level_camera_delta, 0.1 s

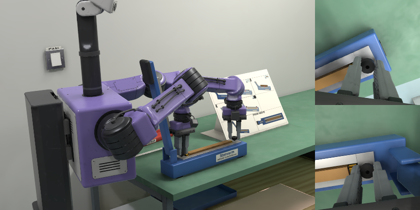R 63 647 1766, -6 100 -5, -78 -7 -62, 22. L 293 647 1928, 0 100 0, 100 0 -2, 24. Base. Camera 736, -1 25 97, 100 5 0

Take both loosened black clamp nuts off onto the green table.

R500500500505425504491 L500500500500425500489 B500500500
